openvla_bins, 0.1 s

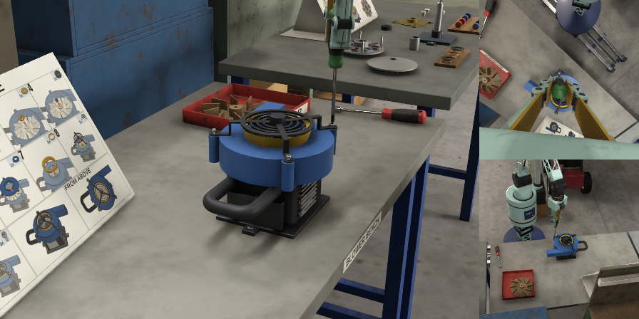R 166 -217 1204, -1 91 40, 10 40 -91, 30. Base. Camera 603, 0 -92 -40

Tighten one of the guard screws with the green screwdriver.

128 128 128 128 102 117 0 128 128 128
